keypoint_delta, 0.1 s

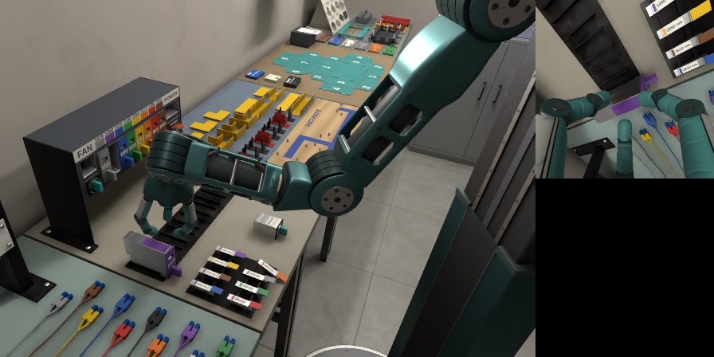R -167 564 614, -15 99 7, 9 9 -99, 37, tips 0 -27 153, 23 13 152, -23 13 153. Base. Camera 684, 4 58 82, 100 -7 0

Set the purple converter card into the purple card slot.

R498503481502502499506501491t500500500i501500500m500500500 B500500500
